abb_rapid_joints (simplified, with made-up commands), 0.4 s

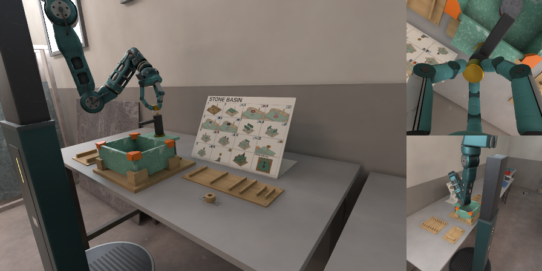R joints 25 2 136 -50 -105 -142, 293 -225 252, -4 -22 -97, 3 97 -23, 24, tips 0 -21 151, 17 10 150, -17 10 151. Torso joints 795. Base. Camera -354 -1028 383, 73 63 -26, 63 -77 -7
MoveAbsJ [24.9,1.8,136.3,-50.4,-104.7,-142.0], v10, fine, tool0;
g_MoveTo 23.6;
Set_thumb [0.0,-20.8,150.6];
Set_index [17.2,9.9,150.5];
Set_middle [-17.0,9.8,150.5];
Set_torso [794.5];
Set_base [0.0,0.0,0.0];

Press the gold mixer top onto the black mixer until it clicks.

MoveAbsJ [25.9,1.0,136.2,-48.5,-104.4,-141.1], v20, fine, tool0;
g_MoveTo 39.7;
Set_thumb [0.0,21.2,117.6];
Set_index [-25.8,-19.1,102.5];
Set_middle [26.0,-19.2,101.5];
